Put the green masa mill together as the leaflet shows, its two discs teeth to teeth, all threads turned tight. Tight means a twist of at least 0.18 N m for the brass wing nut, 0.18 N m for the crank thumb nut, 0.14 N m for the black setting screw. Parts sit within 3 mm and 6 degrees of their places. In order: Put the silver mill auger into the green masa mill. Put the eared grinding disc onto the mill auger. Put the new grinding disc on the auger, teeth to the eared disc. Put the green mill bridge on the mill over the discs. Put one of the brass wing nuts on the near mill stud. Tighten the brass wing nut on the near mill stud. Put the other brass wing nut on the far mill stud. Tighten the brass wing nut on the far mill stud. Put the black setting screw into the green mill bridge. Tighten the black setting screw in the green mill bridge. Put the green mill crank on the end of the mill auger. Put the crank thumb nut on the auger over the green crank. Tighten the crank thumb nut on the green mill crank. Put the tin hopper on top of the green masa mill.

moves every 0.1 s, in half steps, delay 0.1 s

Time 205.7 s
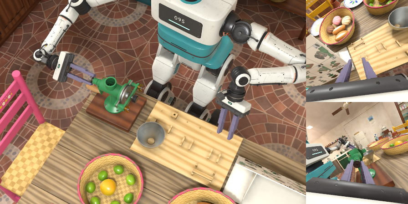C561 R429876487589499455468571437027e410854577 L565877422487587453430526566040e647827469

R502500500598498448500
R502502500598498450500
R502502500598500450500e492480494
R502502500598500450500
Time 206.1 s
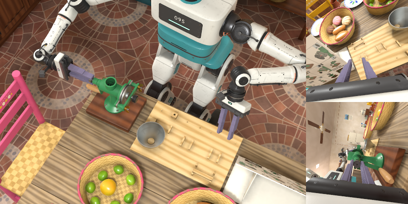C561 R429876487589499455503600504027e409852576 L565877422487587453430526566040e647827468

R502502498598498450500
R502502498600498448500
R500502498600498448500
R502504500598500450500
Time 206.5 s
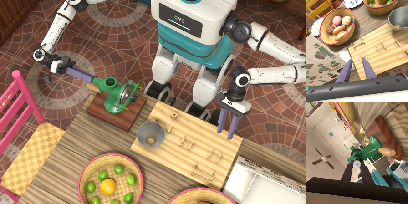C561 R429876487589500455535563569027e408848575 L565877422487587453430526566040e647827469

R502504500598500450500
R502504500598498450500e497482488
R502504500598498450500
R502504500600498450500 L500500500
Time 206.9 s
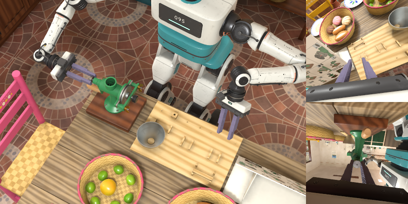C561 R430876487589499454545484588027e408845574 L565877422487587453430526566040e647827469

R502504500600498450511
R502502500598496450500
R502502502592496454500
R502502502557498471500
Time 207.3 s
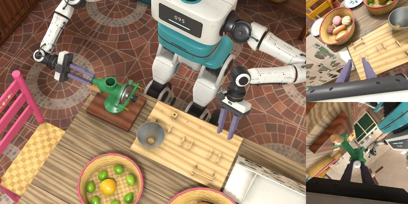C561 R429876487589500455524416549027e407842572 L565877422487587453430526566040e647827469

hold
hold
R500500498500500500500
hold
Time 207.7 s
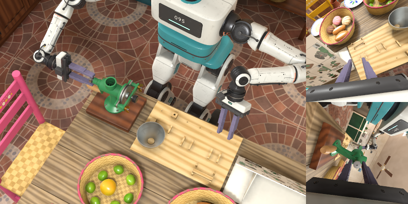C561 R430876487589500455512404525038e407842572 L565877422487587453430526566040e647827469

hold
hold
R496498502 L490492510500502502460
R494498504492500504500 L477484523500502504500
R496500502459500522500 L460472542500504506500
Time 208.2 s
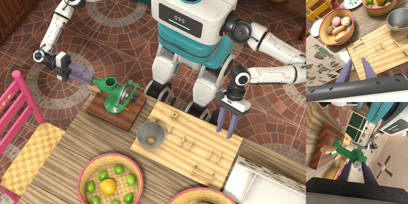C561 R429876487589500455513404526038e407842572 L564875424486587453430525567040e647828468

R500502500422500541500e500506502 L448464550502506506500
R500500500406500548500 L465474532
R500500500410500546500 L488492509
R500500500443500529500 L500500502500500500500
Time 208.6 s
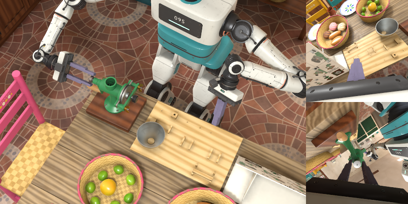C561 R429876487589500455536440572038e407843572 L555870432482587454431522569000e638839459

R500500500479500511500
hold
hold
R500500500459500520500
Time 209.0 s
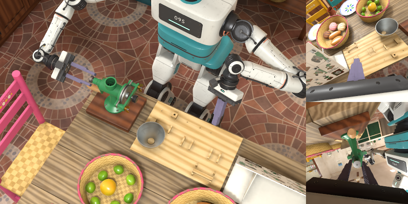C561 R429876487589500455540457581038e407844573 L556870432482587454431522569000e638839459

R500500500418500542500
R500500500404502550500
R500500500402500550500e504510506
R500500500402500550500
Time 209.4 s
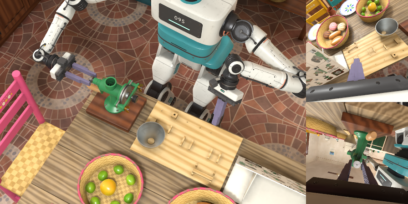C561 R429876487589500455544521587038e408846574 L556870432482587454431522569000e638839459

R500500500402500550500
R500502500402500550500
R500500500402500550500e504510504
R500498500402502550500
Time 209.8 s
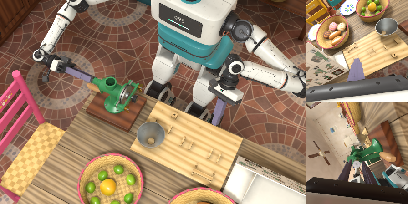C561 R429876487589500455523587544038e409850575 L556870432482587454431522569000e638839459

R500498500402502550500
R500500500402500550500
R500500500402500550500
R500500500402500550500e504510500
